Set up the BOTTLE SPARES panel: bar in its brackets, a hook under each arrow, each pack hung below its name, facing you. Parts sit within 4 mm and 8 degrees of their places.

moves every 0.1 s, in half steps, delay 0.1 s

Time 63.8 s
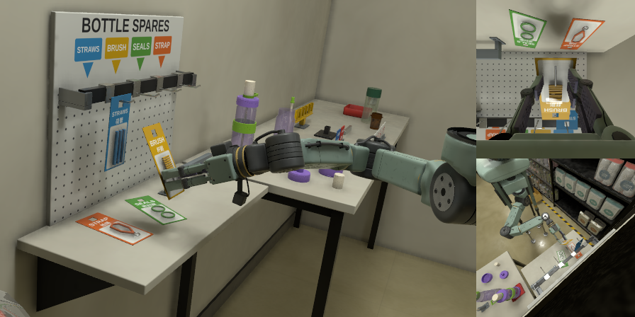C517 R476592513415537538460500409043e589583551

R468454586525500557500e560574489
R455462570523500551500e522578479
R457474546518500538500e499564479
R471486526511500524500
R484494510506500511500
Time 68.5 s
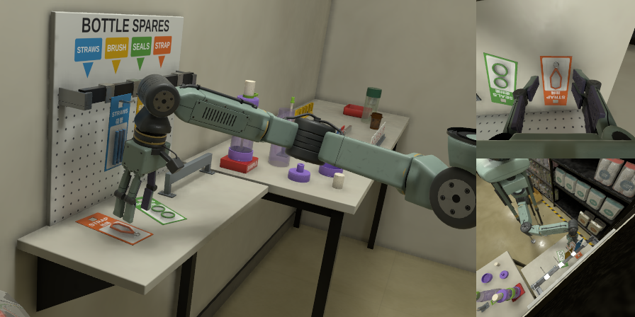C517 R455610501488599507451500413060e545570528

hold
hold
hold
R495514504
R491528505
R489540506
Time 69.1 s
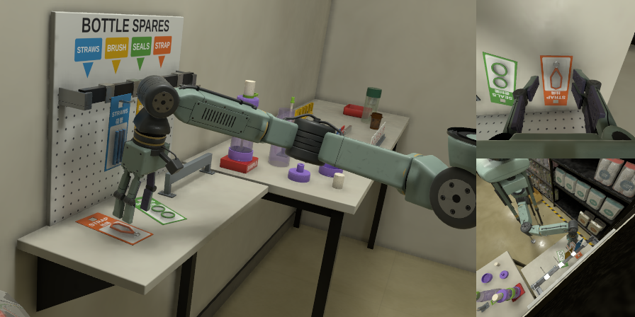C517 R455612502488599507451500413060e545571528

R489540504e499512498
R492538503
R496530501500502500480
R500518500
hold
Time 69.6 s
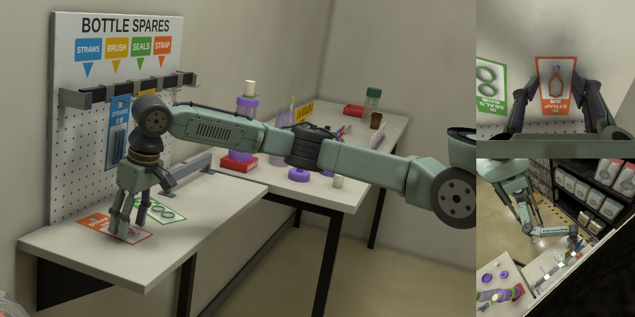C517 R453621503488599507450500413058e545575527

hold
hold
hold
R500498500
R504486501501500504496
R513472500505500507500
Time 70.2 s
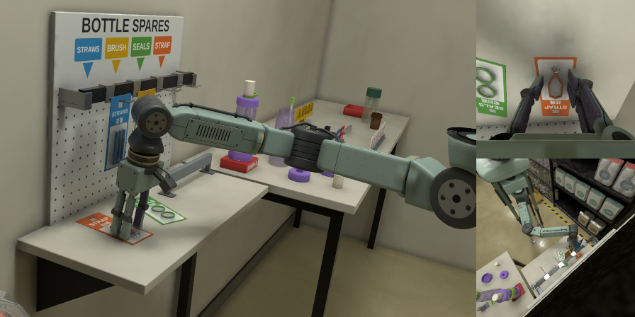C517 R453621503488599507450500413043e545575527

R535464502511498519500
R557464505516498532500
R581462528523496545500e618510585
R593458549525496551500e644508586
R592456571524496549500e657514575
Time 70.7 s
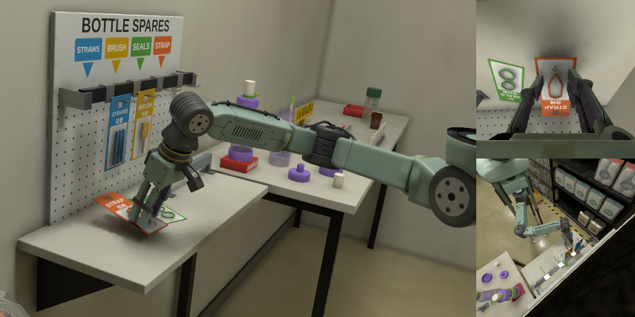C517 R466611506462590520452499412043e568576544

R585458586523498547500e661524556
R572460597522498543500e663534538
R564460606522498543500e668540522
R558460611522498543500e663548502
R548460613522498543500e652556485
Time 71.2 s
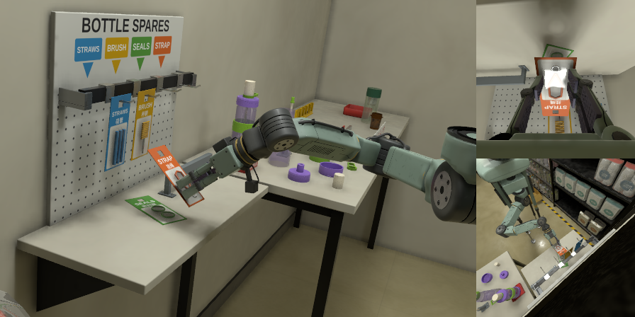C517 R485601527431564534454498411043e602582553

R539460618523498545500e636562470
R529460621523498547500
R515458622524496549500
R499456620526496552500
R480458608528498554500
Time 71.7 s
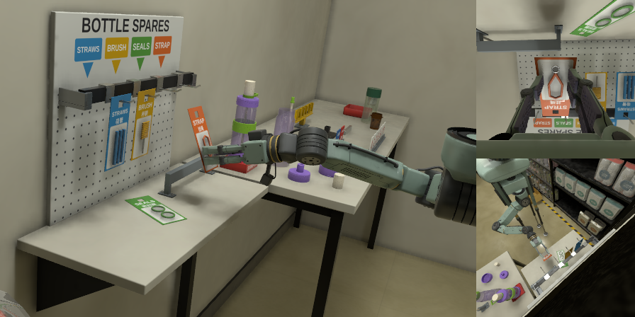C517 R494590557412525541457498410043e634599545

R464464583525498551500
R463476556518498538500
R470486530511500524500
R483494513507500512500
hold
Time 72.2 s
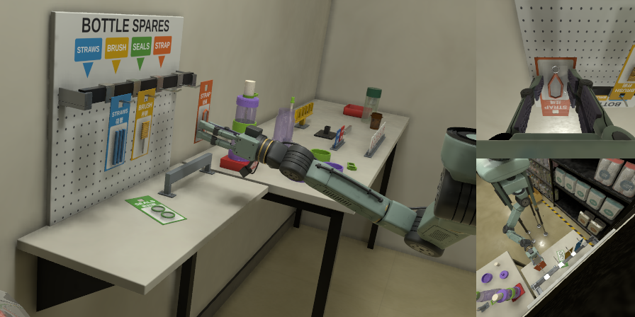C517 R487582577410483540460500408043e625623534

hold
hold
R490500502
R481502505
R474504510
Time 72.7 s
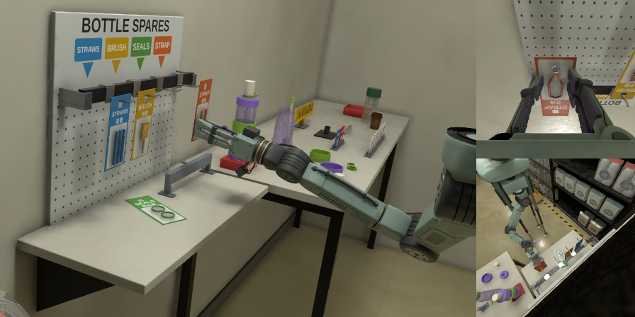C517 R486582578410482539460501408043e623623534

R472508510
R471510513
R473510512498500501500
R474510511
R478510510
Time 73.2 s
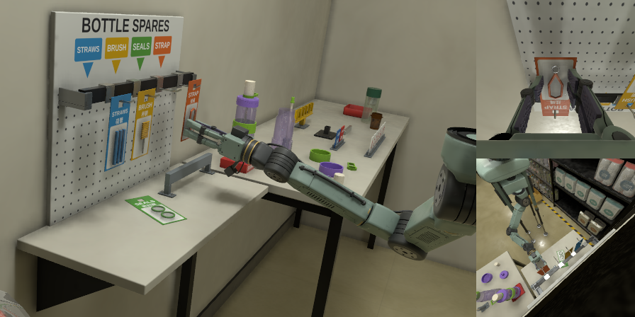C517 R478584581410482539460500408043e616624535

R487506505
hold
hold
hold
R500500500500500500510
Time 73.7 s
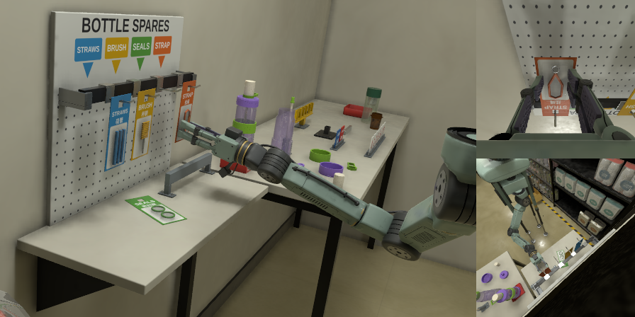C517 R476585582410482539460500408043e615624535

R500500500500500500507
hold
hold
R511500496500500500510
R529500487e532496499
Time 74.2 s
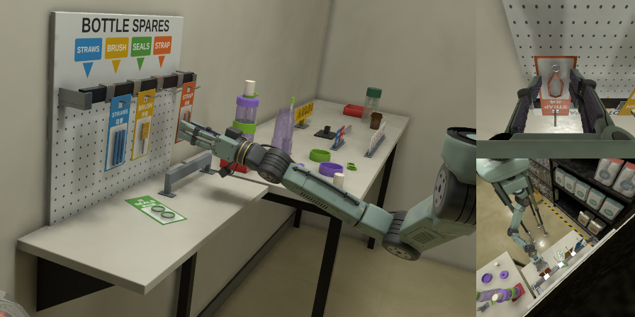C517 R476585582410482539460500408050e615624535

R544502473498502494500e551490500
R548506463491504486500e560478506
R533516450480506473500e547454523
R505528443470508460500
R483534436464510449500
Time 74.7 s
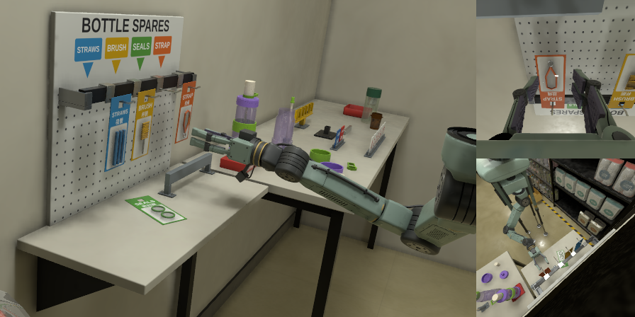C517 R485587573410497544457496410060e626620536

R473538433462512444500
R475538432460514444500e414392555
R475538432460514442500e396396542
R478536434460514442500e386408525
R478534434460514444500e379422508
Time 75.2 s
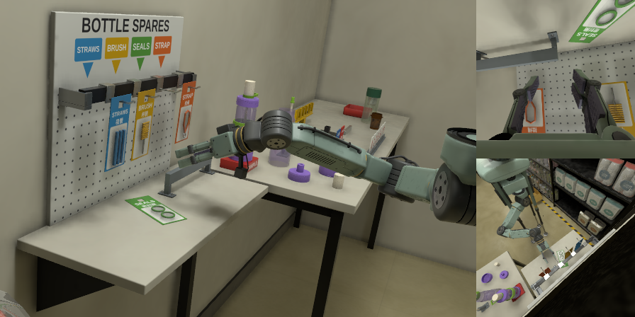C517 R479597556428554544443491418060e610594550

R479534431460514444500e374434493
R479536431460514442500e371448479
R480534433460512444500e378460468
R480532433461512446500e378468457
R484526444469510456500e409472461
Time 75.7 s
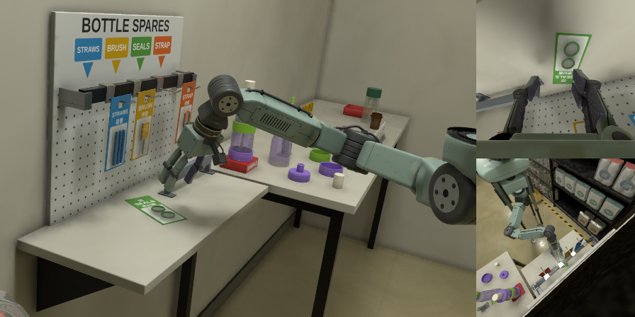C517 R474606538470593523430495428060e577578548

R487520458478508468500e433466469
R494510479489506483500e471470485
R499504492495502493500
hold
hold
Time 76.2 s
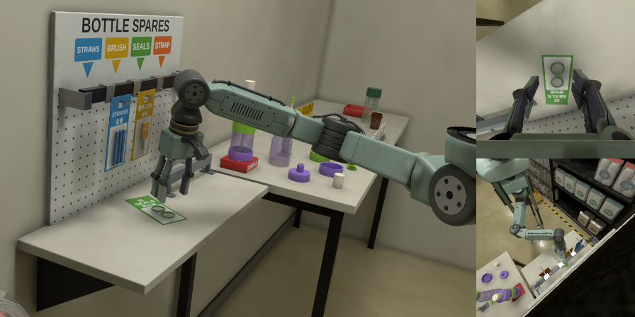C517 R471609530491599510426500432060e563571541

hold
hold
R495514504
R489528506
R489540504
R491540503
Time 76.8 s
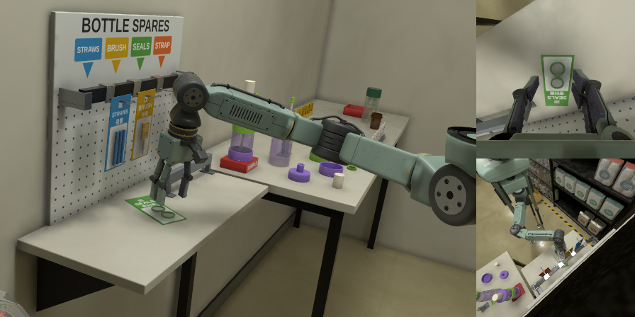C517 R470613531491599510426500432060e562574541

R492538503
R496530501500500500480
R498518501
hold
hold
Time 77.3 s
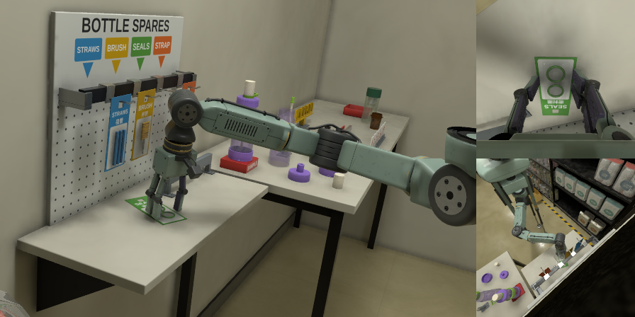C517 R469621531491599510426500432051e562578541

hold
hold
R502496499
R504484499501500502496
R509472497505498507500e519486512
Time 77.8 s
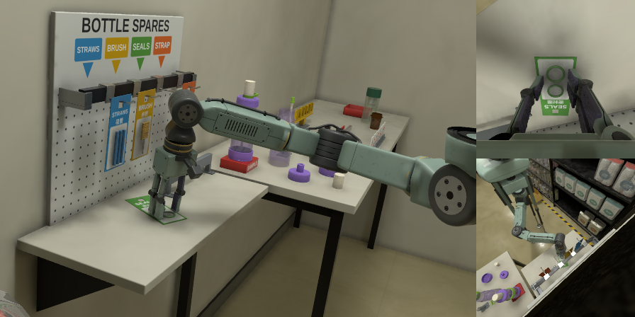C517 R469620531490599511427500432043e562577541

R527466492513496519500e551492528
R545466490522494530500e581500541
R559462493528490543500
R565456502535488549500
R557450511536488551500
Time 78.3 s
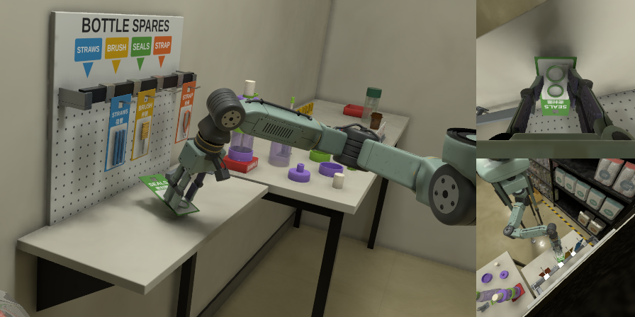C517 R479611530465590527431494428043e578577548

R548450521536486551500e620518520
R537450531538486550500e621528511
R527448539538488550500e613536501
R512448545536488553500e605552489
R500448551536486553500e592566479
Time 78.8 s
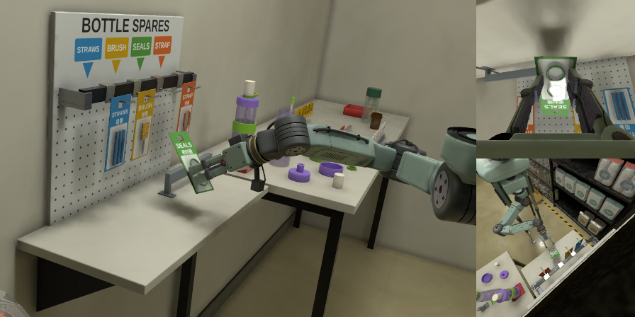C517 R490596538424547546445491417043e614586552

R481448554538486552500e569580473
R467452557539488554500e543592465
R453458553536488553500
R444464546534488547500
R453476534525492533500
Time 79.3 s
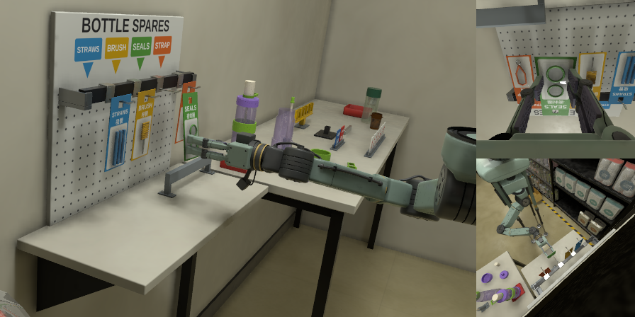C517 R482585550410498543457496410043e624603546

R467488521516496522500
R483494511
hold
hold
hold
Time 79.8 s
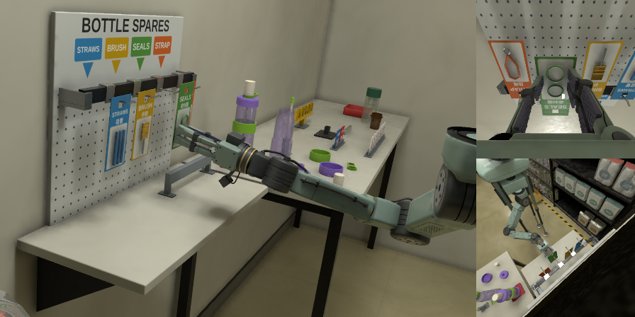C517 R477582554410482540459500409043e618617540

hold
R487504505
R474506510e479498506
R464510513e470500505
R463512516e468504501
R465512515e470506498
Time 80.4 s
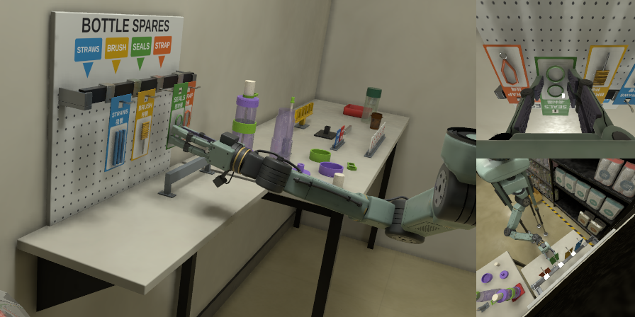C517 R472583556410482540459500409043e614617540

R471512513e473504497
R482508509e487504498
Re496502499
R500500500
hold
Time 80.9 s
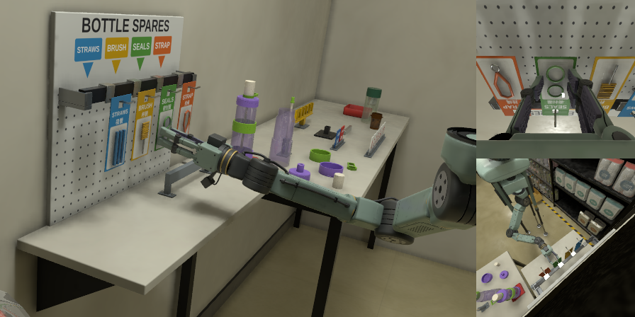C517 R466585559410482540459500409043e609618540

R500500500501500502510
R500500500501500502507
hold
hold
R504500499500500500510
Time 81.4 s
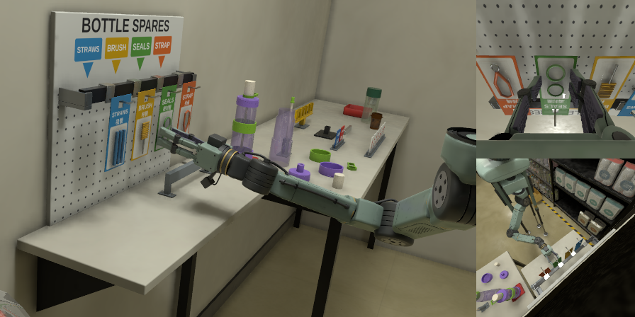C517 R466585559410481540459500409050e609619539

R518500491
R539500484
R569500473e567502492
R590500461e587502487
R581498464e577506484
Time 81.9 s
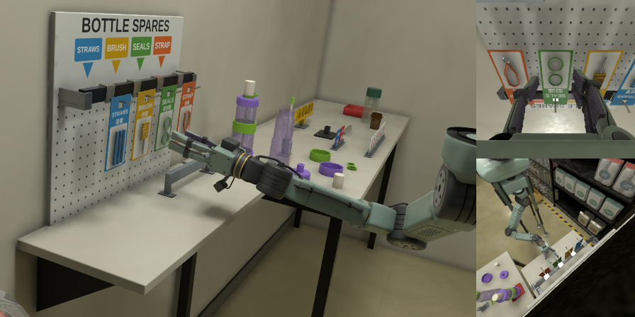C517 R479585553410481540459500409060e621620537

R555500476e552506485
R526502489e527502492
Re509500497
R500500500
hold
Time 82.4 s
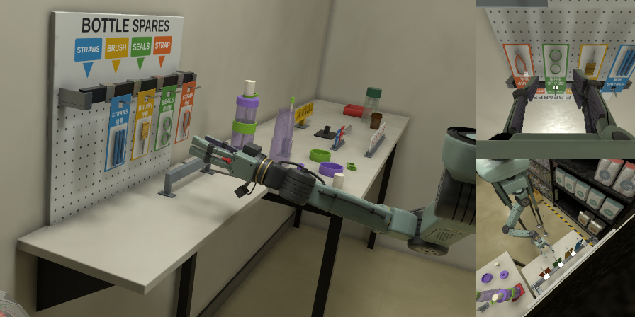C517 R487585550410481540459500409060e628620535

hold
hold
hold
hold
hold
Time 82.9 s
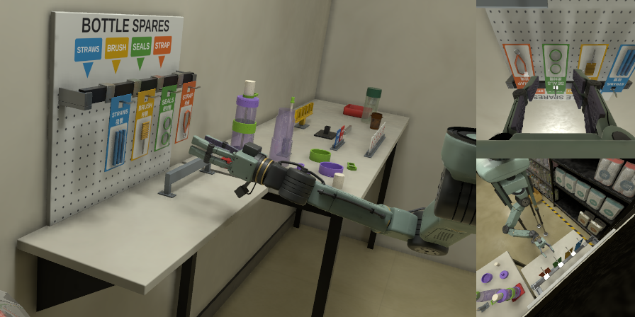C517 R487585550410481540459500409060e628620535

hold
hold
hold
hold
hold
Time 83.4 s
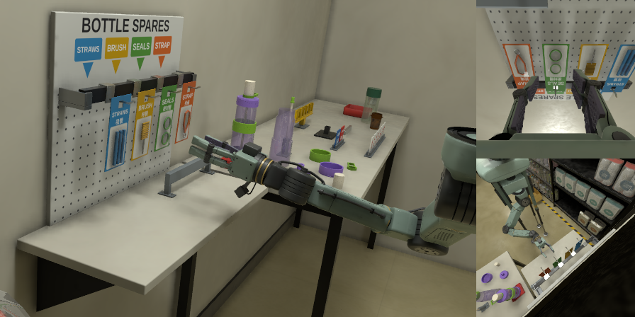C517 R487585550410481540459500409060e628620535

done
